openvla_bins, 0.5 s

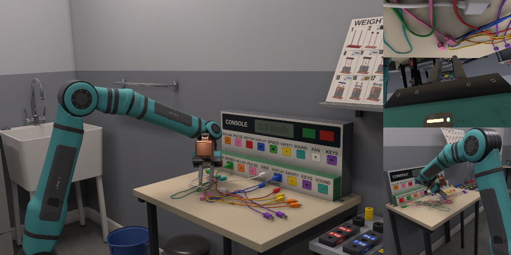R 52 201 1518, -9 79 -60, 99 -2 -17, 27. Camera 531, -4 -98 -18

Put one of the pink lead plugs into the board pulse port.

126 129 127 128 128 128 62
